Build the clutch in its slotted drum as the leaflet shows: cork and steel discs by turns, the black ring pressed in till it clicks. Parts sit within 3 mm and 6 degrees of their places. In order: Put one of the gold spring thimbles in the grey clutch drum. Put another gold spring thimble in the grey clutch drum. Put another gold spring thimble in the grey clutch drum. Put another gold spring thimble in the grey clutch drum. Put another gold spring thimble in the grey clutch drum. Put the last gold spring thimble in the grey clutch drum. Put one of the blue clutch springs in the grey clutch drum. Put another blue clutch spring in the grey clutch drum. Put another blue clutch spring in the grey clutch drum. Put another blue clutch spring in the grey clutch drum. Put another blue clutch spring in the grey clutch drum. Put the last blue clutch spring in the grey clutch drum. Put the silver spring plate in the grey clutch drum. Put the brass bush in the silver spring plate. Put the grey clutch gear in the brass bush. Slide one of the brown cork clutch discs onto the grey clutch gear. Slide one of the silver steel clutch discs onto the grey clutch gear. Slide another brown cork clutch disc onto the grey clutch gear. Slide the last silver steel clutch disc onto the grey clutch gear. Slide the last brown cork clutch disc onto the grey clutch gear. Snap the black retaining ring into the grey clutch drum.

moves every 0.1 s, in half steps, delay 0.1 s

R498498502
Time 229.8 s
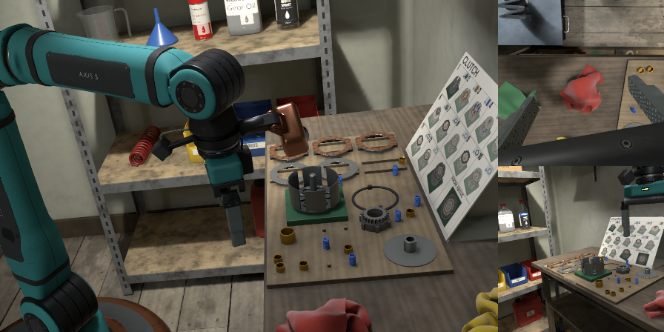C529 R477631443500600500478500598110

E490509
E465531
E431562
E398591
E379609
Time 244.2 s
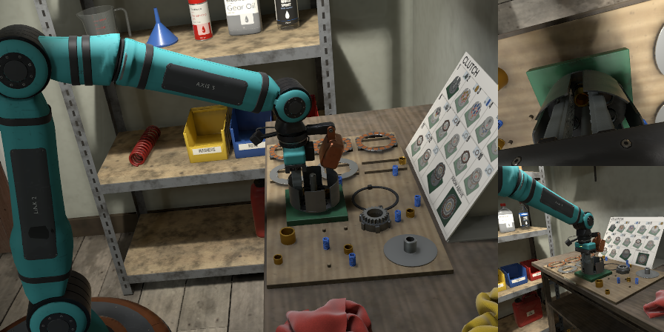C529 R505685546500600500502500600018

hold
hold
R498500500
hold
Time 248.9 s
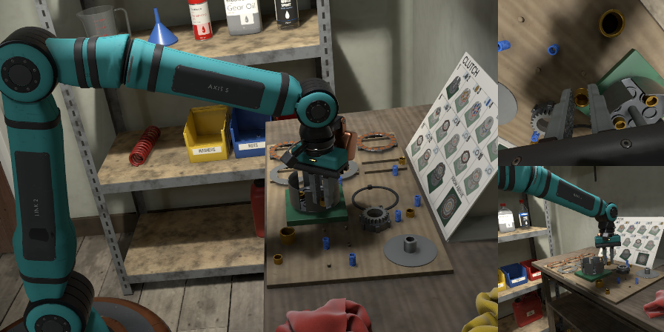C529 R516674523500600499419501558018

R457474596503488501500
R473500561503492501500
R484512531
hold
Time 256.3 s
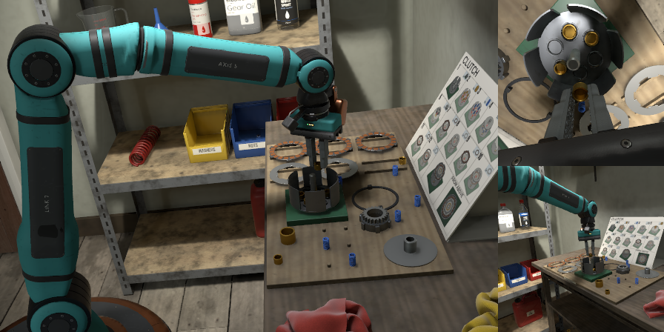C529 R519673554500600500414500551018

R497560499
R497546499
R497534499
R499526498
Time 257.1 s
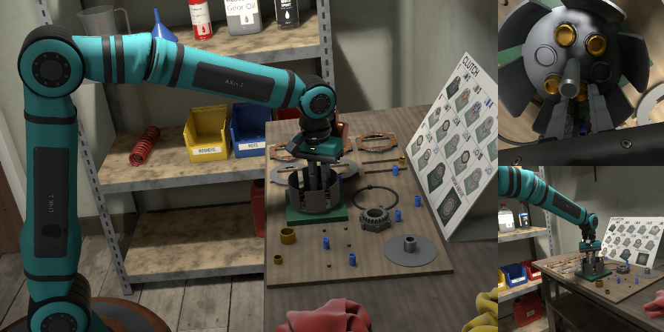C529 R519687554500600500414500552018

R499500498500500500510
R499500498500500500504
R499496498
R498478501
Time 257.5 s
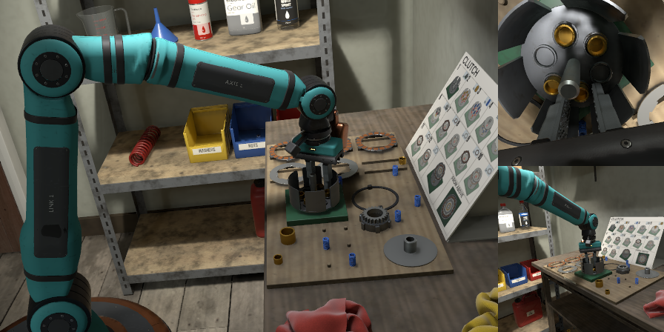C529 R519687553500600500414500551022

R498454501
R500424500
R507404503500496500500
R536412521500490500500
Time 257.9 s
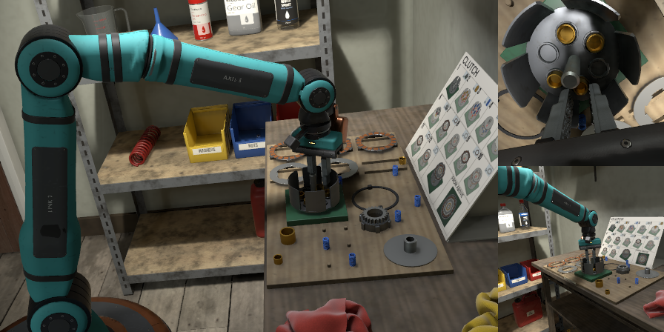C529 R519681554500600500414500551022

R569438542500482500500
R601482560500474500500
R614516568500470500508
R617538570500466500500
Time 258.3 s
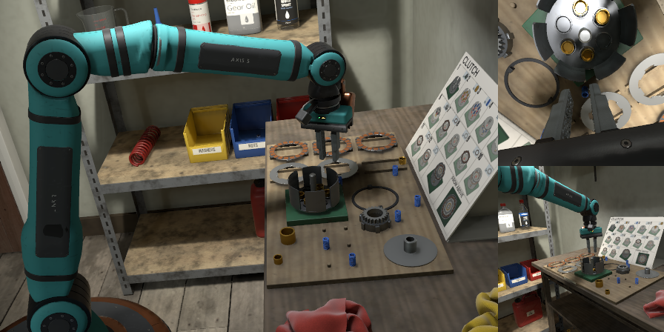C529 R530670560500600500409500542023

R615548570500464500500
R615552567502462499500
R614554567502462499500
R615552567502464499500
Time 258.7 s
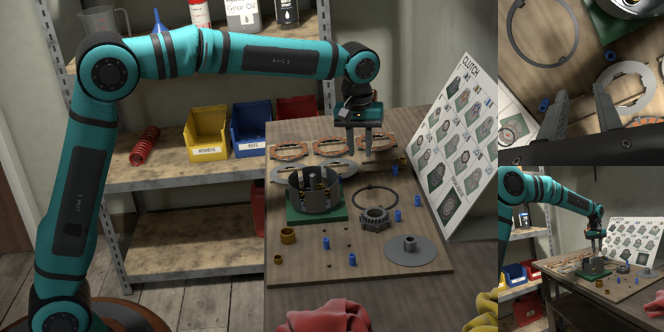C529 R548677570500600499403500525030

R611546567500468500500
R599536558500476498500
R581522548500484498500
R554510531502490498500
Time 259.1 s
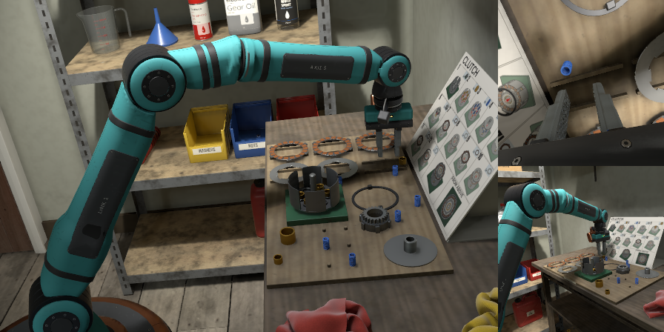C529 R568686583499600499400499505030

R533502519
R516500508
hold
hold
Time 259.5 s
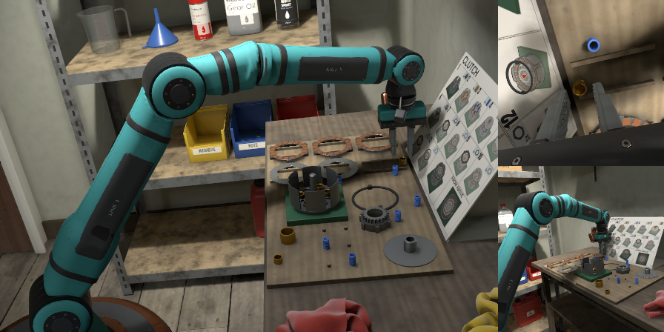C529 R574687586500600500400500502030

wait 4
R498496498
hold
hold
R500512498
R500528498
R500538498
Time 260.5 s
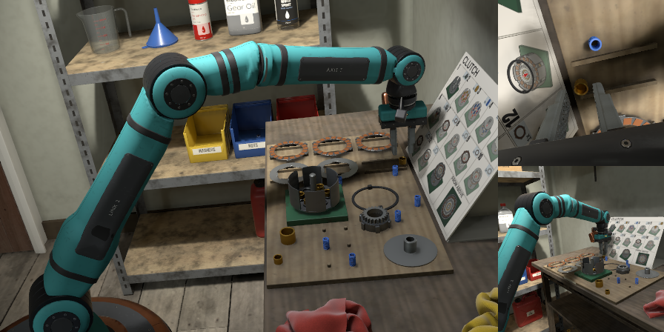C529 R574687586500600500400500502030

R498532498
R498518498
R498506498500500500485
hold
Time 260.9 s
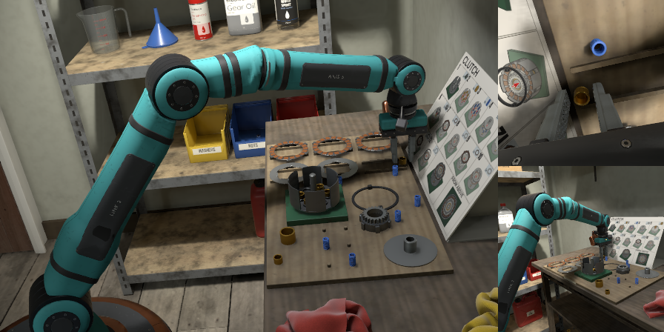C529 R575693586500600500400500502030

hold
hold
R498494498
R490482492500498500500
R478468480500496500500
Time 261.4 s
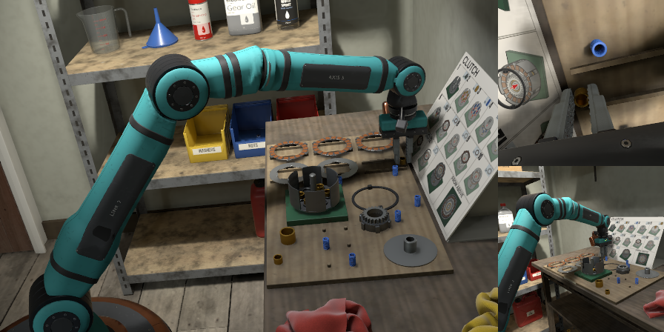C529 R574693586500600500400500502018

R451454459500490500500
R428446437500484500500
R404442418500478500500
R391438407500472500500
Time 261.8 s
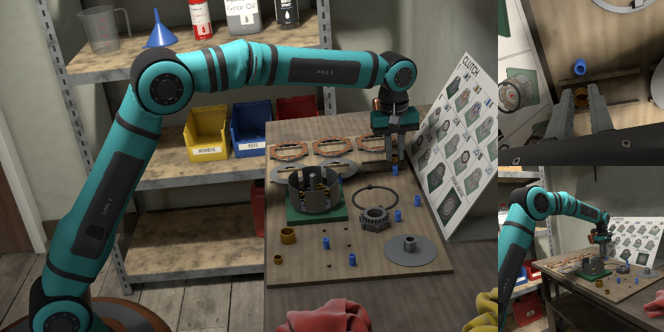C529 R565685577500600500400500494018

R384438402500468500500
R382440399500464500500
R380444396500462502500
R378448397500462502500
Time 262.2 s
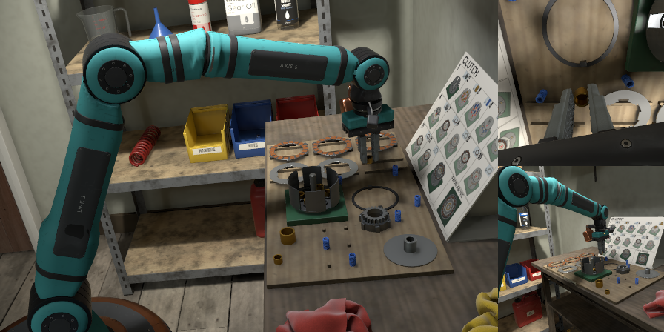C529 R545676561501600501403501474018

R379452397499464502500
R380460399497468501500
R396476410497476501500
R414494427497482501500
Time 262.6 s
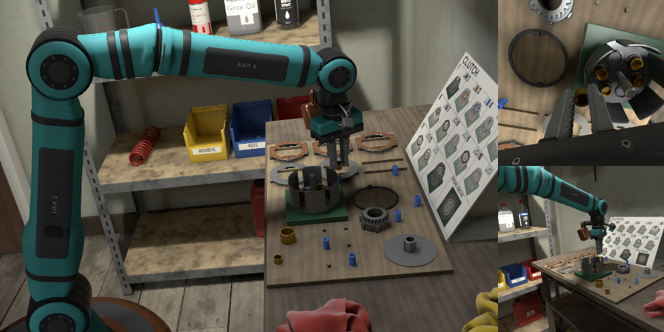C529 R526669544501600500410501456018

R447510454499490502500
R470514475
R489510492
hold
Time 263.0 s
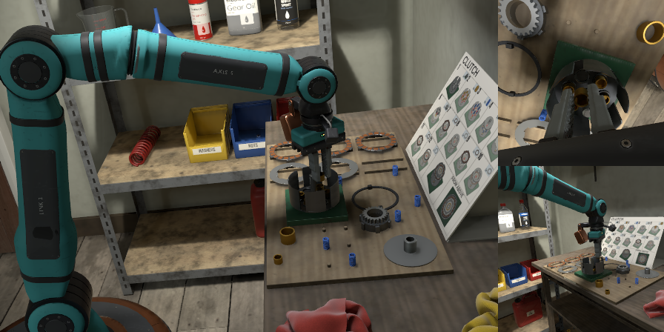C529 R519671538500600500412500452018

hold
hold
R498524499
R498548499
R498564499
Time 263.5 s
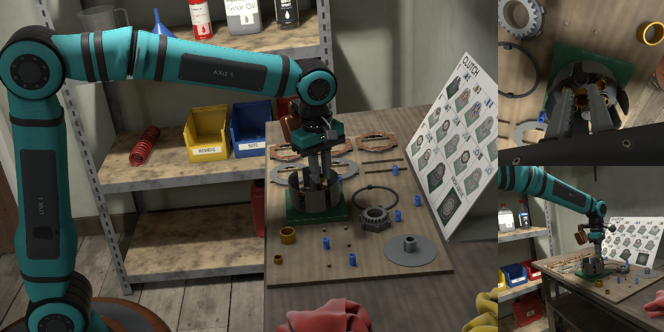C529 R519675538500600500412500452018

R498560499
R497546501
R497536501
R499526502
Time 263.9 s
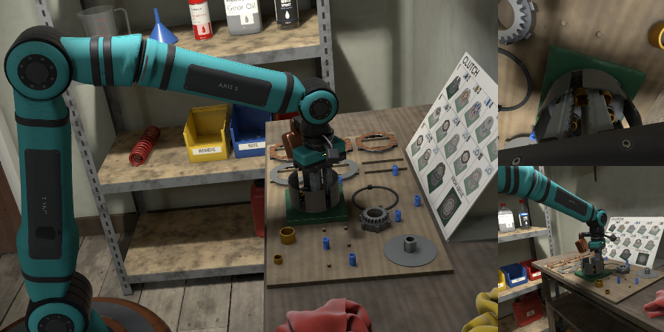C529 R519683538500600500412500452018

R500520500
R498512499
hold
hold
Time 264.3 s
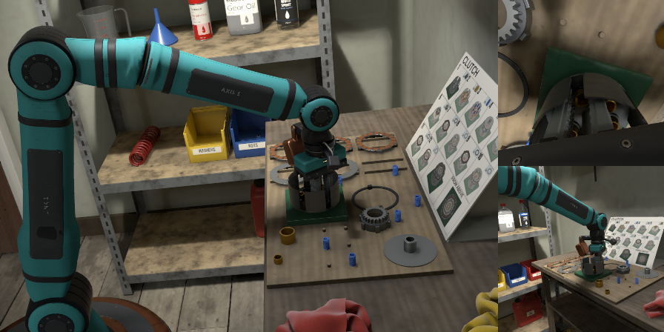C529 R519687538500600500412500452018

R498498499500498500500
hold
hold
hold
